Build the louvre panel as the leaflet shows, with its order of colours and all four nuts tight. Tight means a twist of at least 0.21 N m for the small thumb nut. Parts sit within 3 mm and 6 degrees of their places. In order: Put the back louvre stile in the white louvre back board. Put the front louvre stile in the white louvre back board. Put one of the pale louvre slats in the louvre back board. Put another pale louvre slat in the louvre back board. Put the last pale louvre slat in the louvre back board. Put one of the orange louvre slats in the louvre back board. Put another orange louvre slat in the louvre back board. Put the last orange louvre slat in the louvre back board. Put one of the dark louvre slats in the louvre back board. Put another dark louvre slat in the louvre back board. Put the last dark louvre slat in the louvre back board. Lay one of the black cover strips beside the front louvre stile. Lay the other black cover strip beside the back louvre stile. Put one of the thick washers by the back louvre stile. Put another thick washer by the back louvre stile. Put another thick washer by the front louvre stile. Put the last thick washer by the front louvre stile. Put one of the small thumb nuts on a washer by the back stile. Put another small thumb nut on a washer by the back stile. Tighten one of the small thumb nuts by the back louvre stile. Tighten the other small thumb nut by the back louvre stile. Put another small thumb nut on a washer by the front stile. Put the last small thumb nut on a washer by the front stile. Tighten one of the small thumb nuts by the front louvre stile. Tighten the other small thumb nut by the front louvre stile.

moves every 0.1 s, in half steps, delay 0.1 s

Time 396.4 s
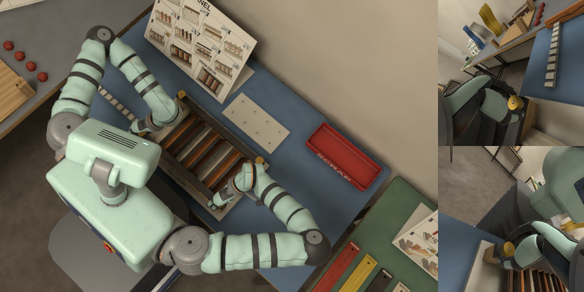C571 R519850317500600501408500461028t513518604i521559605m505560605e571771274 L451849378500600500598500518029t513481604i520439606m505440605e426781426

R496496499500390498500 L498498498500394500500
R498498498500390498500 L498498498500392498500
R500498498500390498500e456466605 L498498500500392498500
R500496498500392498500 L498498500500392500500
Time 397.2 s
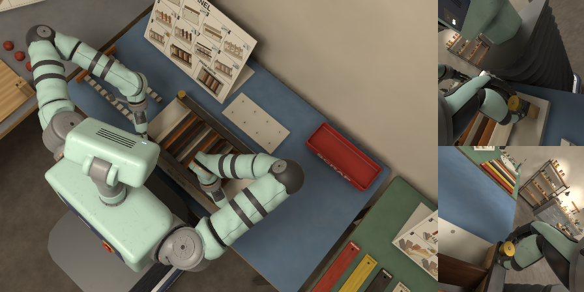C571 R518850318499600500558501418029t512518604i520560605m505561605e555759316 L451850379499600500463499593029t513482604i520439605m505440605e384779423

R502496498500436498500t500505500i500495500 L501496496500436498500i500504500m500504500
R502496498502470500500t500501500i500499500m500501500 L501496494500472498500t499500500i500499500m500499500e484488493
Rt501506498i500496499m500498499 L501496496500494498500t500494499i499502500m500502500
Rt501513496i499493498m500495498 Lt501488497i499504499m500504498
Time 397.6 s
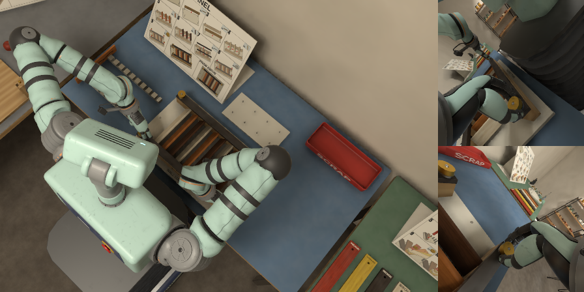C571 R518849317500600500585500447023t513522605i520558606m505558605e546753324 L451849379500600500431500572025t513480604i520442605m505443605e375776420

R500498498t501515495m500493497 L499498496t501484496i499507499m500507498
Rt501512496m500495498
R500498498500506500500t501508498i499495499m500496499 L499498494500506500500t501484495i499507498m499506498
R500498498500536500500 L499498496500534502500i499507498
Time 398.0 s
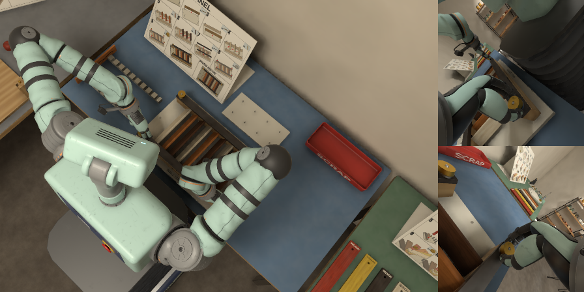C571 R518850317500600500584500446021t512523604i520557605m505557605e546754324 L451849379500600500431501572021t512478604i520444605m506445604e374775419

R500498498500568500500 L499498496500568502500
R502498498500590500500t502508498 L501498496500592500500t502485496i499508498
R500498498500602500500t503510497i499494498 L501498496500604500500
R499498496500608500500t503512497i499493498m499495498 L501496494500610500500
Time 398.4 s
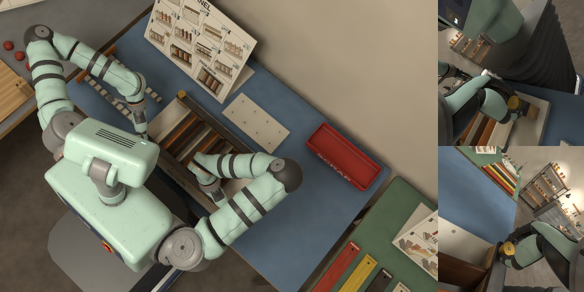C571 R518850318500600500543500410021t511523604i520557605m506557605e554758317 L451850379500600500479500598020t512477604i520444605m504445604e383779423

R499498496502608502500t503513497m499494498 L499496494500610500500e604514520
R499498496502608502500t503514497i499491498m500493498 L499498496502608500500
R499496496500608500500m500494498e538528407 L499498496502610500500
R499498496500608500500t502514496 L497496496502610500500
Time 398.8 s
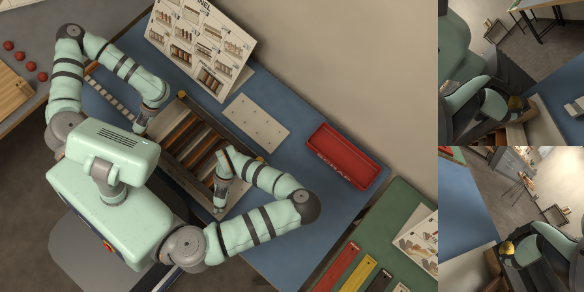C571 R518850318500600500461500408019t512524604i520556605m505555605e566767299 L451850379500600499558500581020t513477604i520444605m504446604e404782427

R498498498500608500500 L497498496502610500500
R498498498500608500500 L500498498502610500500
R497498496502608502500t503513496i499493498m500496499 L498496498502608500500
R497498496502608502500t503512497m500497499e493500395 L498498498502608500500
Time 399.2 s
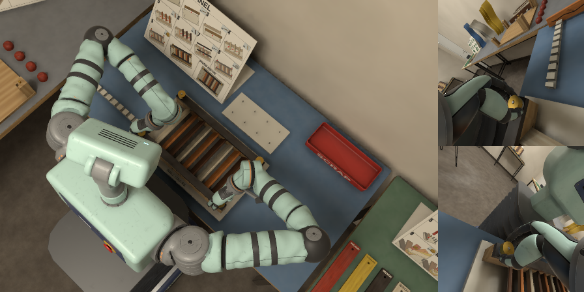C571 R518850318501600499406500467019t512523604i520556605m505555604e571772276 L451850378500600499599500511020t513477604i520443605m504446604e424783426

R498498498500606500500t502509498i499495499 L498498500502608500500t500489497i499507498m501503499
R496498499502596500500t501503500i500498500m500499500 L498496500502598500500t500496499i500502499m500501499
R496496499502580502500t500499500i500501500m500500499 L500498500502582500500t500501500i500499500m500499500
R496498499502546502500m500501500 L500498500500548500500t500502500i500499500
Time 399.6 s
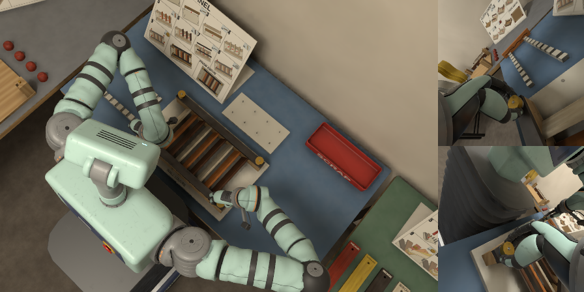C571 R519850318500600500409501542021t511522604i520556606m505555605e569771255 L451850378500600500578500438021t513477604i520442605m505445604e437782422

R496500499502510500500t501498500i500502500m500502500 L500498500500508500500t500502500i500499500m500499500
R496498501500468500500t501498500i500503500m500502500 L500498502500466500500t500503500i500498500m500498500
R496498501500432500500t501498500i500503500m500503500 L498498500500432498500e475502509
R496498501500408500500 L498498500500408500500m500498500
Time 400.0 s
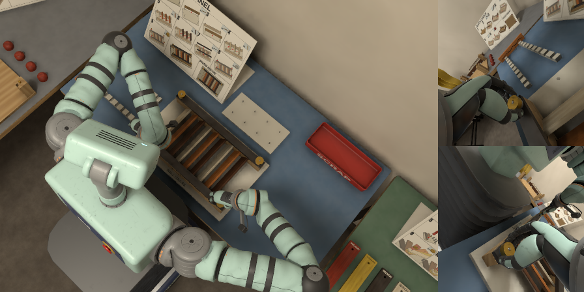C571 R518850317500600500407500538025t511520605i520559605m505558605e568771253 L451849378500600500582500442026t513479604i520440605m504442605e438782422

R496496501500396500500m500501500e516504597 L498498500500396500500t500502500m500499500
R496496501500390500500t501499500i500501500m500501500 L498498498500392500500
R496496501500390498500 L496498499500392500500i500501500m501499500
R496496499500390498500 L496498499500392500500
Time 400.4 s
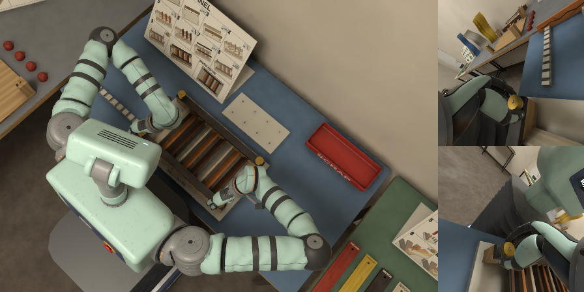C571 R518850317499600500405499470028t512519604i520560605m505559605e571772271 L451850378499600500600501507029t513481604i520439605m504441605e428782425

R498498498500390498500m500501501e480480614 L496498499500392500500
R498498498500390498500 L498498498500392498500m500499501
R498496498500390498500 L498498498500392498500
R500496498500390498500 L498498498500392500500
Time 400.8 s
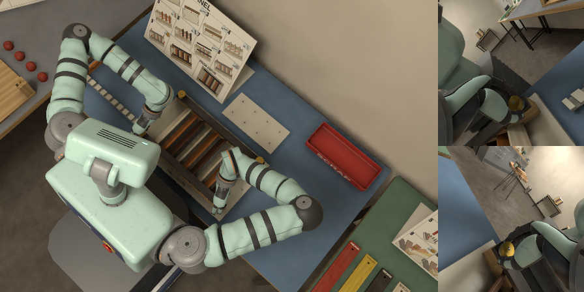C571 R518850317499600500468500405029t512519604i520561605m505561605e567768295 L451850378500600500553500585029t513481604i520440605m505440605e408782427

R500498498502390498500 L500496498500392500500
R500498498502390498500 L500498498500392498500
R502496498502392498500t500503500i500497500m500497500 L498498498500394498500t500498500i500503500m500503500
R502496498500404498500t500505500i500495500m500494500 L498496498500404498500t500496500i500505500m500506500
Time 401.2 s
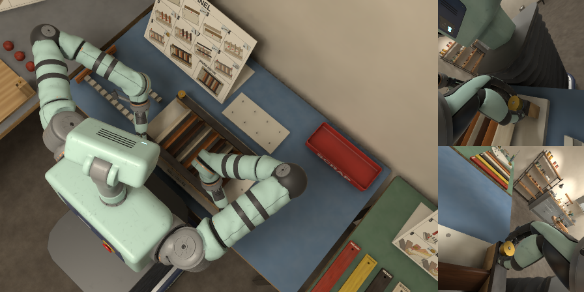C571 R518850318499600500549501413029t512519604i520561605m505561606e556760314 L451850379499600500473500596029t513482604i520440605m505439606e387780424

R500498498500420498500i500495500 L499496496500420498500i500505500
R502498498500452500500i500498499m500498499 L501496494500452498500t500496501
R502498498t501508498i499496499m500497498 Lt500499500m500502499
Rt501513496i499493498m500495497 Lt501492498i499503499m500504498
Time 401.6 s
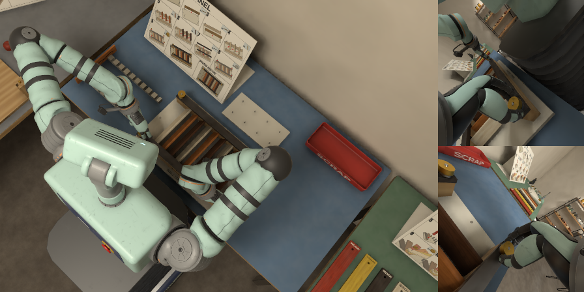C571 R518850317500600500584500447023t513522605i520557605m505557606e547754323 L451850379500600500431500572023t512480605i520444606m505444606e375776420

Rt501511497i499495499m500496498 Lt502485495i499506498m500506497
R500498498502506500500t502513497i499494499m500494499 L500498498500506500500
R500498498502536500500t502514496i499493498m500494498 L500498498500534500500t501485496i499506498m500506498
R502498498500568500500t502512497i499493498 L501498496502568500500
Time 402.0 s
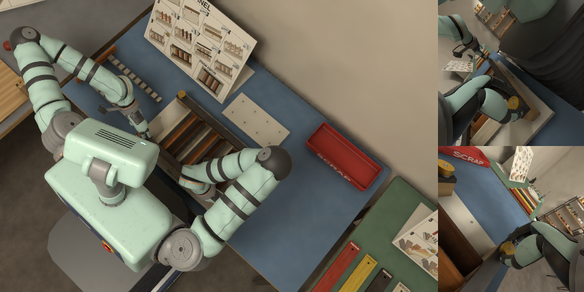C571 R518850318500600500581500442020t512524604i520557605m505556605e547755324 L451850379500600500435500576020t513478604i520445605m505445605e375776419

R502498498500590500500t502509497i499494498m500495498 L501498496500590500500i499507498
R500498498500604500500t502511497m500494498 L501496496500604500500
R499498496500608500500t502513496i499493498e554534426 L501496496500610500500e599518527
R499498496502608500500t502515496i499492498m500493498 L501496496500610502500
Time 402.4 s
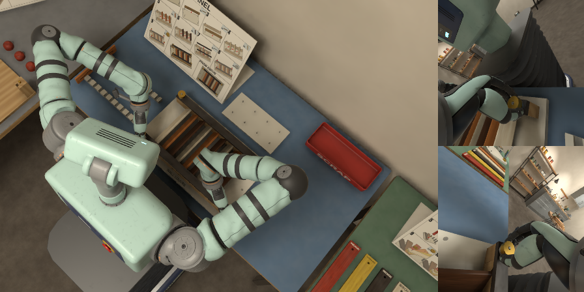C571 R518850318500600500523500403020t512524604i520557605m505556605e557761313 L451850379501600499500501600020t515478604i520445605m505445605e387781424

R499498496502608500500 L499496496502610502500
R499496496500608502500 L499496496502610500500
R497498496500608502500t502513496m500494498 L499496496502608500500
R497498496500608500500t502515496e523520393 L499496496502608500500
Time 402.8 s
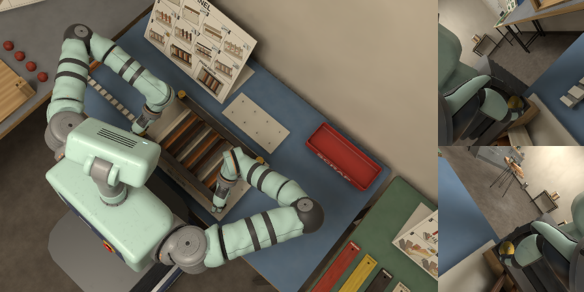C571 R518850318500600500452500412020t512523604i520556605m505555605e568769293 L451850379500600499567500574020t515478604i520445605m505445605e409783427

R497496496502608500500t502514496 L499496496502610500500t497486496
R497498496502608502500i499494499m500495498 L500496498502610500500
R498498498502608502500t502514496 L500496498502610500500
R498498498500606500500t501510497i499496499m500497499e488488411 L500498498502608500500t498490497i499505498m500505498
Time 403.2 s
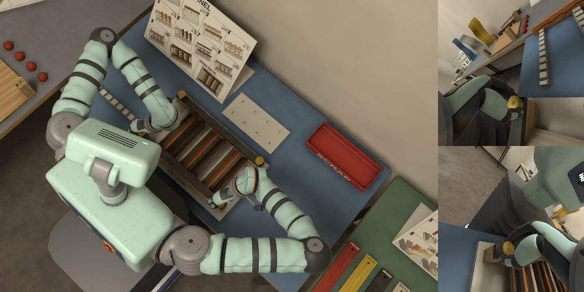C571 R519850318500600500401500488020t513523604i520556605m505555605e571773269 L451850379500600499599500490020t514477604i520444605m505444605e428783425

R496498499500596500500t500503499i500498499m500499499 L500496498502598500500t500497499i500502499m500502499
R496496499502580502500t500499500i500500499m500501500 L500496498500582500500t501501500i500499500m500501500
R496496499502546502500t501499500i500502500 L500498498500548500500t500502500m500499500
R496498499502508500500t501499500i500502500m500502500 L500498498502510498500t500503500i500499500m500499500
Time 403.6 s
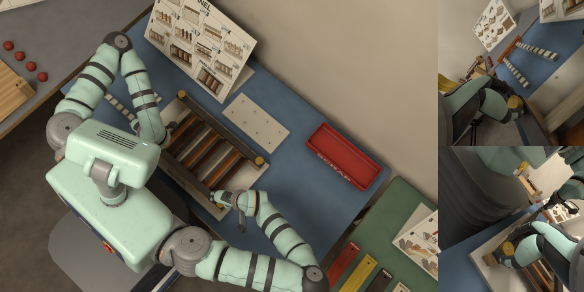C571 R519850318500600499413500548022t512522604i521556605m506556605e568770252 L451850378499600499574500433022t515477604i521443605m505443605e438782422

R496500501502466500500t502498500i500503500m500502500 L500498500502468498500t500503500i500499500m500498500
R496498501500432500500t501498500m500503500 L498498500500432500500i500498500
R496496501500410500500t501498500 L498498500500410500500m500499499e462502514
R496496501500396500500m500502500 L498498500500398500500t500501500i499499500
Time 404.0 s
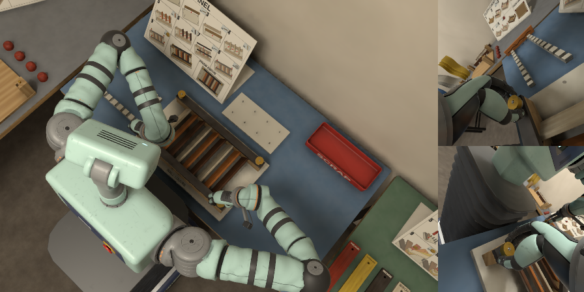C571 R519850318500600500402500521027t513519604i521559605m506559605e569771256 L451850378500600500590500457027t515480604i521440605m505441606e437782422

R496496501500390500500t500499500 L496498499500392500500
R496498499500390498500i499501501m500501500 L496498499500392500500t499501500m500499500
R496498499500390498500e491486616 L498498500500392500500t498501501
R498496498500390498500 L498498498500392498500
